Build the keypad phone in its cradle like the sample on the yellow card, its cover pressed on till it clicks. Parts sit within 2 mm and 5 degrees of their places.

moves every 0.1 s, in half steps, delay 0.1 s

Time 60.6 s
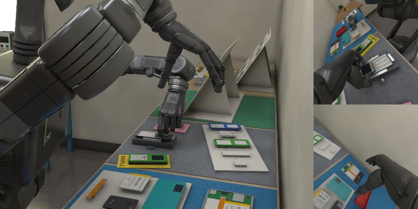C518 R519552449500600500600500494096t515488623i521606624m504606625r487607622l472604602e478523375 L508617537491599505526498597020t517478606i518431607m506456567r490459560l478459554e461573603

hold
hold
hold
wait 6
L500498498500500502500
hold
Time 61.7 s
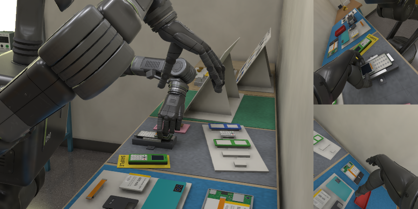C518 R519552449500600500600500494096t515488623i521606624m504606625r487607622l472604602e478523375 L507619537490599505526498597020t517478606i518431607m506456567r490459560l478459554e461574603

hold
hold
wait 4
L496498499
hold
hold
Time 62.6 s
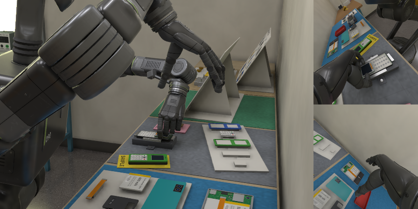C518 R519552449500600500600500494096t515488623i521606624m504606625r487607622l472604602e478523375 L507619537489599505526498597020t517478606i518431607m506456567r490459560l478459554e462574603

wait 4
Li500501500
Lt500499500i500501500
Lt500501500i500499500
Lt500502500i500498500
Lt500504500i500497500
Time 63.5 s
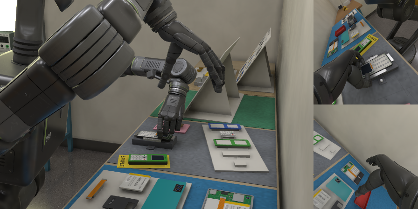C518 R519552449500600500600500494096t515488623i521606624m504606625r487607622l472604602e478523375 L507619537489599505526498597019t517478607i518431607m506456567r490459560l478459554e462574603

Li499496500m500500503r500500502l500500502
Lt500501500m500500505
Li499498500m500500505
Lm500500504r500500502l500500502
hold
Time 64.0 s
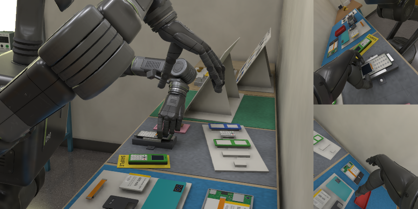C518 R519552449500600500600500494096t515488623i521606624m504606625r487607622l472604602e478523375 L507619537489599505526498597025t517481607i517426607m506456572r490459562l478459556e462574603

Lr500500502
Lr500500502
Ll500501501
Lr500501501
L498498500r500501501
L499494504l501501501
L500490512
L505490529
